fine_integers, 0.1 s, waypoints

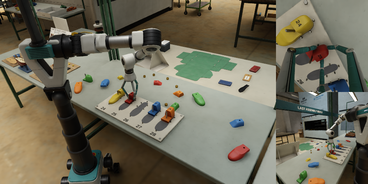R 195 -433 40, 0 0 -100, -15 -99 0, 46, tips 0 -30 199, 24 14 199, -26 15 199. Base. Camera -1084 -565 954, 82 6 -57, 0 -100 -10
19474,-43269,4011,-31286,2398,58,4558,0,-2951,19920,2439,1402,19892,-2595,1493,19922,0,0,0

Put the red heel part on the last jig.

19481,-43269,4064,-31286,2394,61,5506,0,-3400,19923,2843,1669,19889,-3048,1676,19932,28,-32,1
